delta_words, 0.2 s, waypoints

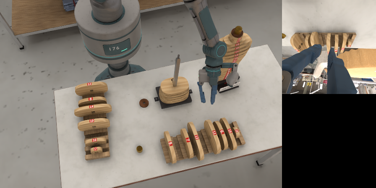R 273 1090 551, 2 83 -56, 99 -8 -8, 23. Base. Camera 1283, -4 88 48, 100 5 0

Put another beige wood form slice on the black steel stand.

R right 59 down 35 near 83 tipaway 4 ccw 18 tipleft 5 B500500500
